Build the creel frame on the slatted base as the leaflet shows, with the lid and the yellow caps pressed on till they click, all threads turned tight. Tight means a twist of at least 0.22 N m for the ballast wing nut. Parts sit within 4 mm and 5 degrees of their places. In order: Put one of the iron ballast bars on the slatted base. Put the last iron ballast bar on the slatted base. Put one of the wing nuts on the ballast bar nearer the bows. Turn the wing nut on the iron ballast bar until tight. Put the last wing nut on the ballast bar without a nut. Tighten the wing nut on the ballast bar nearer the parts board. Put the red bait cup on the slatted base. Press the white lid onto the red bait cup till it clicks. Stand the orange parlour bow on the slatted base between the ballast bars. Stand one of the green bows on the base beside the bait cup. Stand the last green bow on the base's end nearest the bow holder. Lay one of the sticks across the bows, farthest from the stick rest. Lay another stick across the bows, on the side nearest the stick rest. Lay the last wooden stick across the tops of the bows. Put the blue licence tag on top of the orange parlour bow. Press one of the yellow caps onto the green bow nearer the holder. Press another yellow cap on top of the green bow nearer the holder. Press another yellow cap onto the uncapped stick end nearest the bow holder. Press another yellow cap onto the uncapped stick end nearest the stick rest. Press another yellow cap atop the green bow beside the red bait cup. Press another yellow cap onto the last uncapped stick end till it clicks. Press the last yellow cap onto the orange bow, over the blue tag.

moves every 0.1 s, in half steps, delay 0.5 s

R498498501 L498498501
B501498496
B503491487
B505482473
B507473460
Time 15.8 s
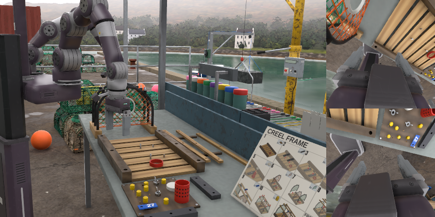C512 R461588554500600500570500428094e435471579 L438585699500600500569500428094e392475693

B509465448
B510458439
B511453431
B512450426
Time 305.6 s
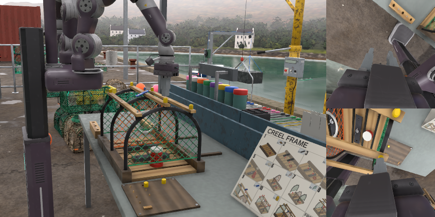C512 R506558588500600499578500437000e461448595 L348532748500600500564500423040e376436698

R500528500
hold
hold
R501520497
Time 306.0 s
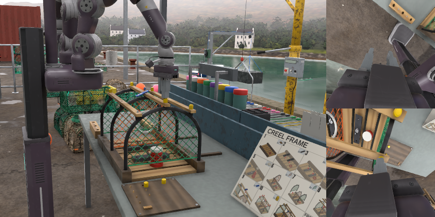C512 R506560588500600499578499437000e463449595 L348532748500600500564500423040e377436698

R501512497
R501504497
R499494498
R500488500
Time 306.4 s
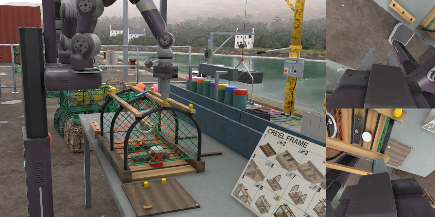C512 R506560588501600499578498437000e463449595 L347533748500600500564500423040e376435698

R500484500
hold
hold
hold
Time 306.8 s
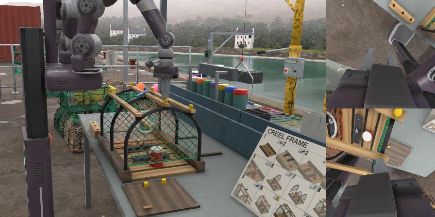C512 R506560588500600499578500437000e463449595 L348533748500600500564500423040e376436698

hold
hold
hold
hold
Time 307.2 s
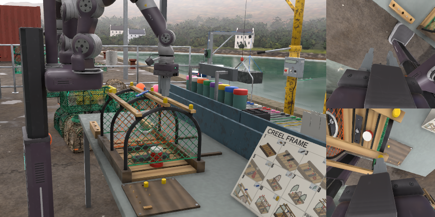C512 R506558588500600499578499437000e461448595 L348532748500600500564500423040e377436698

R499500498
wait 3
R500492500
R499482496500500500536
R499470479502498499500
R500466458504496499500
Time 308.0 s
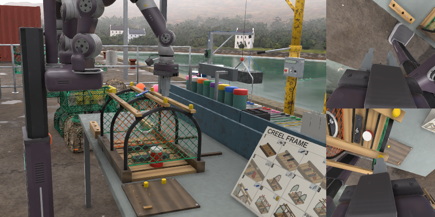C512 R506558588500600499578500437000e462448595 L348532748500600500564500423040e377436698

R500484428507496495500
R502516408508494493500
R504560425510492492500
R501594455510492492500
R501612478510492492500
